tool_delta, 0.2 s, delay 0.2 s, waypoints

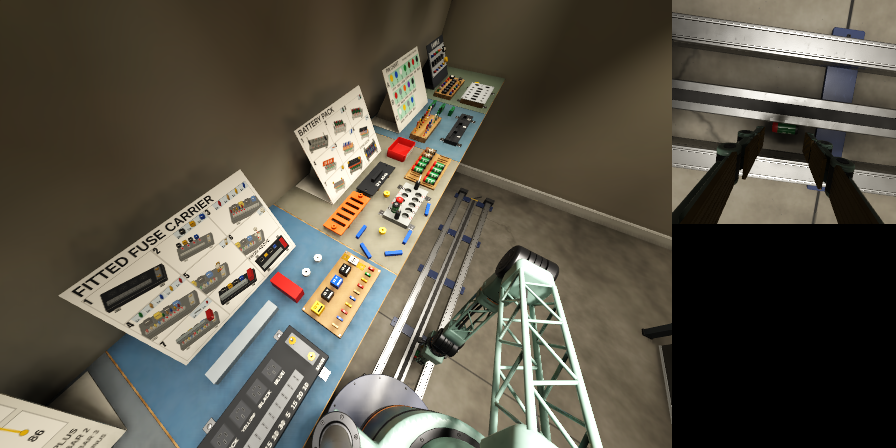R 477 1424 173, -1 100 0, 56 1 83, 64. Base. Camera 1513, 0 80 60, 100 0 0

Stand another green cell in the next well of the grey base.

R500501528499500499500 B499500500
